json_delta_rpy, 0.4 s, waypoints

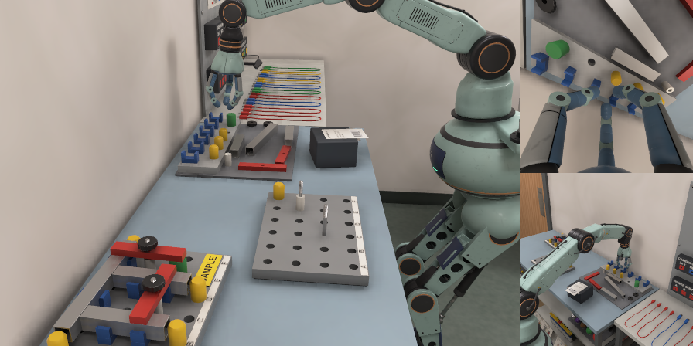R 686 62 983, 12 1 -99, 3 100 1, 23, tips 0 -20 147, 17 10 147, -17 10 147. Base. Camera 433 1397 1370, 10 -91 -41, -99 -11 0

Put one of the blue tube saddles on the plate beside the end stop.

{"arm": {"position": {"x": 38.9, "y": -68.5, "z": -46.6}, "rotation": {"roll": -0.1, "pitch": -1.6, "yaw": 1.4}, "thumb": {"thumb_x": 0.0, "thumb_y": -0.1, "thumb_z": 0.0}, "index": {"index_x": 0.1, "index_y": 0.0, "index_z": 0.0}, "middle": {"middle_x": 0.7, "middle_y": 0.2, "middle_z": -0.1}}}
